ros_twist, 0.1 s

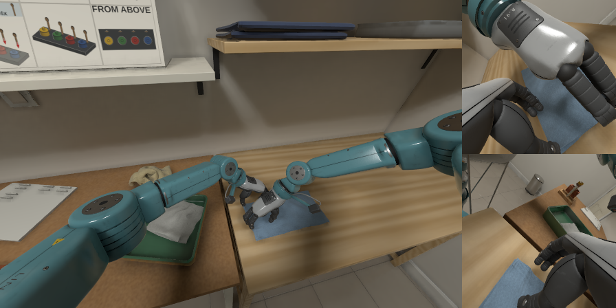R 423 -177 42, 0 -1 -100, -3 100 -1, 55, tips 15 12 124, 21 82 125, 4 82 126. L 507 -173 43, 0 -1 -100, -4 100 -1, 56, tips 15 -11 124, 21 -82 125, 4 -82 125. Base. Head -12 38. Camera 178 -18 552, 77 -16 -62, -21 -98 0

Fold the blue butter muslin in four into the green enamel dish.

right_twist: {linear: {x: -0.002, y: 0.000, z: -0.035}, angular: {x: -0.02, y: -0.09, z: 0.00}}
right_gripper: {position: 0.055}
right_thumb: {thumb_x: 0.000, thumb_y: 0.000, thumb_z: 0.000}
right_index: {index_x: 0.000, index_y: 0.000, index_z: 0.000}
right_middle: {middle_x: 0.000, middle_y: 0.000, middle_z: 0.000}
left_twist: {linear: {x: 0.001, y: 0.001, z: -0.024}, angular: {x: 0.00, y: 0.00, z: 0.00}}
left_gripper: {position: 0.055}
left_thumb: {thumb_x: 0.000, thumb_y: 0.000, thumb_z: 0.000}
left_index: {index_x: 0.000, index_y: 0.000, index_z: 0.000}
left_middle: {middle_x: 0.000, middle_y: 0.000, middle_z: 0.000}
cmd_vel: {linear: {x: 0.000, y: 0.000}, angular: {z: 0.00}}
head: {pan: 0.00, tilt: 0.00}
